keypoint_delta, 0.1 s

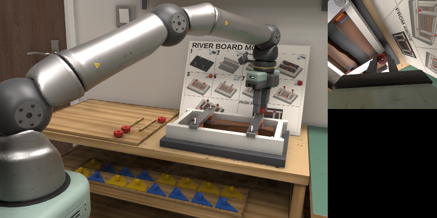R 310 278 1021, 0 100 0, 78 0 63, 28. Base. Camera 375, 0 27 96, 100 -2 0

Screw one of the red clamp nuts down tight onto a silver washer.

R500500500518500527483500474 B500500500
